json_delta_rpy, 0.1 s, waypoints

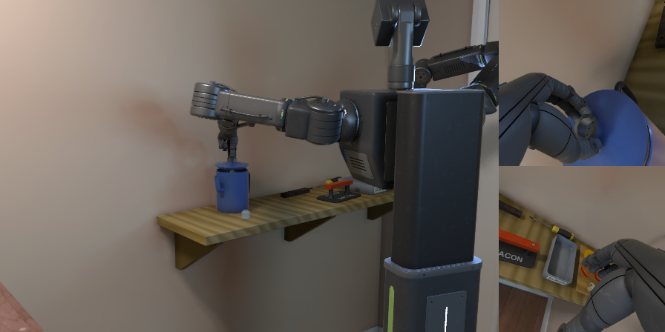R 482 -299 292, 0 0 -100, 100 0 0, 81, tips 13 -10 103, 18 89 104, 3 90 105, -11 90 102, -24 88 86. L 621 267 182, 0 0 -100, -96 28 0, 25, tips 13 -21 105, 20 -58 105, 5 -59 105, -9 -35 47, -18 -35 43. Base. Camera -1156 837 490, 93 -33 -18, -34 -94 0

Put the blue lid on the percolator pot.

{"right": {"position": {"x": -0.4, "y": 0.2, "z": 0.2}}, "left": {"position": {"x": -0.1, "y": 0.0, "z": -17.1}, "rotation": {"roll": 0.3, "pitch": 0.2, "yaw": 0.2}, "grip": 0.13, "thumb": {"thumb_x": 0.8, "thumb_y": -11.3, "thumb_z": -2.6}, "index": {"index_x": -0.9, "index_y": 5.3, "index_z": -1.2}, "middle": {"middle_x": -0.1, "middle_y": 5.2, "middle_z": -1.8}, "ring": {"ring_x": 0.7, "ring_y": 0.6, "ring_z": 0.5}, "little": {"little_x": 0.4, "little_y": 0.0, "little_z": -0.1}}, "base": {"forward": 0.2, "left": -0.2, "turn_left": -0.1}}
